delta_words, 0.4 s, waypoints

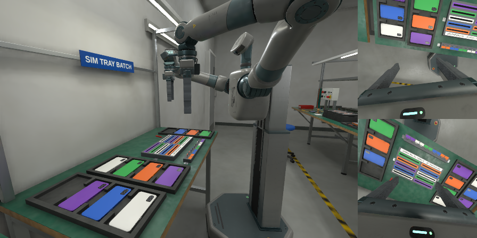R -54 63 1035, 0 100 0, -7 0 -100, 128. L 33 73 607, 0 100 0, 7 0 100, 128. Base. Camera 1193, 0 19 98, 100 2 0

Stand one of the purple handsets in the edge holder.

R away 1 L away 1 B496509488
